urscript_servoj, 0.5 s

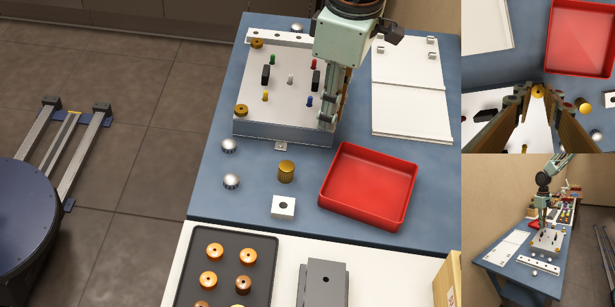R joints 3 61 73 0 46 -166, 988 -47 78, 0 0 -100, -29 -96 0, 25. Torso joints 227. Camera 916 -806 782, -10 66 -74, 99 17 1
servoj([0.0484, 1.0597, 1.2762, -0.0013, 0.8063, -2.8980])
rq_move(219)
set_torso([0.227])

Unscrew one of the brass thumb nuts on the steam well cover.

servoj([0.0484, 1.0608, 1.2756, -0.0011, 0.8050, -2.6746])
rq_move(202)
